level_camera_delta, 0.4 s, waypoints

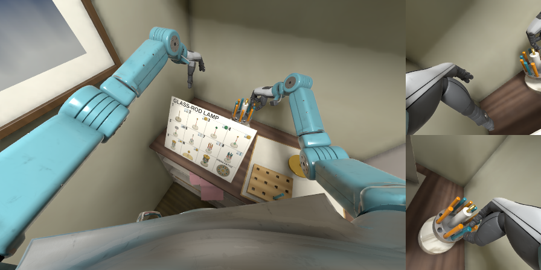R 267 482 516, -2 100 4, -51 -5 86, 7, tips 16 31 125, 16 62 125, 7 44 69. L -29 346 557, 10 99 12, -47 15 -87, 96, tips 15 12 123, 21 -106 124, 4 -106 125. Base. Camera 701, 0 82 57, 100 0 0

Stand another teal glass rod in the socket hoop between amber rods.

R537504347498501499501t500500500i500501500m500500505 L500500500 B500500500
